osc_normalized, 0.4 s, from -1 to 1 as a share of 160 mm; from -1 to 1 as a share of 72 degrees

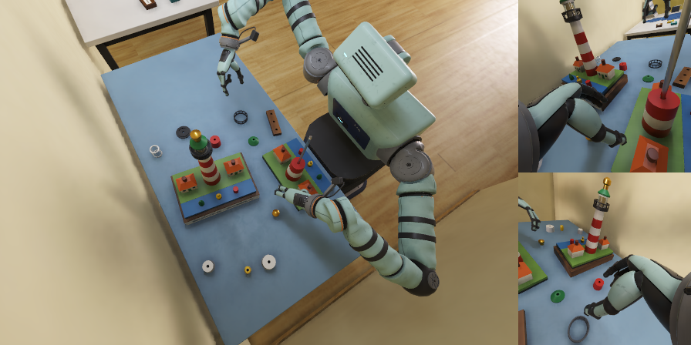R 460 -300 201, -13 41 -90, 96 30 0, 40, tips 13 3 105, 13 75 106, 5 37 62. L 470 91 120, -32 -39 -86, -78 62 1, 64, tips 13 -1 105, 18 -77 105, 4 -77 105. Base. Camera 712 222 819, -24 -31 -92, -85 52 5

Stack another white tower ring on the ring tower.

[0.000, 0.000, 0.000, 0.000, 0.000, 0.000, 0.00, 0.000, 0.000, 0.000, 0.000, 0.000, 0.000, 0.000, 0.000, 0.000, 0.337, 0.358, -0.076, 0.002, -0.002, 0.215, -0.58, 0.000, 0.000, 0.000, 0.000, 0.000, 0.000, 0.000, 0.000, 0.000, 0.000, 0.000, 0.000]
